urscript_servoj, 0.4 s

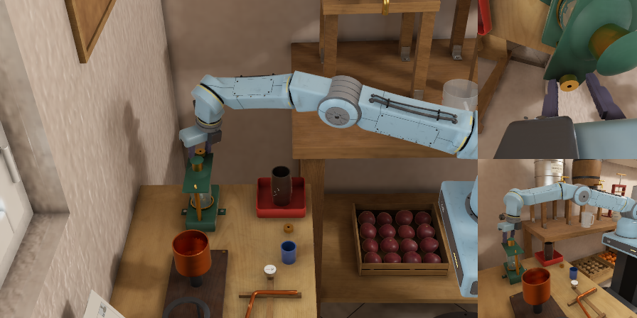R joints 10 72 -10 30 -16 80 -164, 798 -178 166, 17 -10 -98, 79 61 7, 40. Torso joints 582. Camera 544 1181 1224, 10 -78 -62, -100 -7 -6
servoj([0.1797, 1.2574, -0.1759, 0.5223, -0.2835, 1.3897, -2.8697])
rq_move(112)
set_torso([0.582])

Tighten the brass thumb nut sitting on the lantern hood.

servoj([0.1777, 1.2830, -0.1882, 0.4654, -0.2848, 1.4313, -2.8197])
rq_move(189)
